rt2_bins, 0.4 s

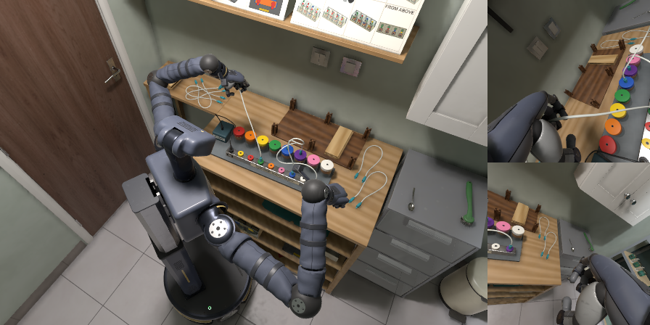R 424 -326 1226, 0 1 -100, 100 1 0, 15, tips 17 26 106, 17 68 107, 6 44 74, -10 41 66, -21 39 59. L 432 313 1218, 1 2 -100, -100 8 -1, 15, tips 17 -26 106, 17 -68 108, 6 -44 75, -10 -40 66, -22 -39 60. Base. Camera -63 -646 2204, 27 51 -81, 86 -50 -3

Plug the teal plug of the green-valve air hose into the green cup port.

0 128 128 128 128 128 128 214 128 128 128 128 128 128 128 128 128 128 128 128 128 128 128 120 133 135 125 128 139 215 128 128 128 128 128 128 127 128 128 128 128 128 128 128 128 128 128 128
